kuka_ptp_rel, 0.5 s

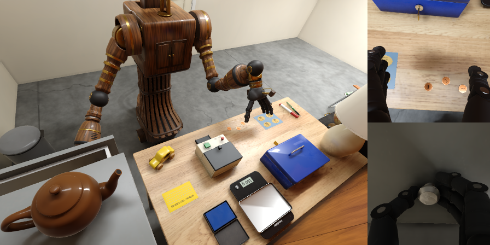R joints 17 36 41 -12 33 -45, 677 -629 68, 100 -7 0, 7 100 0, 26, tips 0 -23 145, 23 19 146, 0 20 146, -23 19 146. L joints 43 0 101 0 -109 90, 697 237 310, 57 0 -82, 0 -100 0, 126, tips 0 76 145, 23 -74 147, 0 -74 147, -23 -74 147. Torso joints 538. Camera 1033 -450 916, -54 38 -75, 47 88 11

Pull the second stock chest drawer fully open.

R: PTP_REL {A1 0.10, A2 0.14, A3 -0.16, A4 -0.11, A5 0.15, A6 0.18}
R: GRIP(4.9)
R: SET_thumb({thumb_x 0.0, thumb_y 13.2, thumb_z -6.1})
R: SET_index({index_x 0.0, index_y -8.6, index_z -2.6})
R: SET_middle({middle_x 0.0, middle_y -10.4, middle_z -2.3})
R: SET_ring({ring_x 0.0, ring_y -8.6, ring_z -2.6})
L: PTP_REL {A1 -0.04, A2 0.08, A3 0.15, A4 0.10, A5 -0.07, A6 0.04}
